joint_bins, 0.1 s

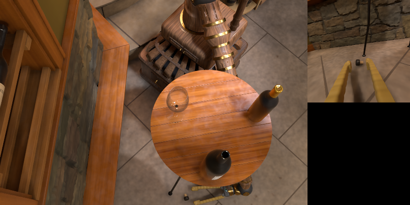R joints -63 116 34 -71 83 -27, 676 614 42, 74 -63 -26, -65 -76 -3, 64. Camera 990 540 2320, -25 -23 -94, -67 74 0

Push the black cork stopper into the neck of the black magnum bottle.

128 129 127 128 129 126 116
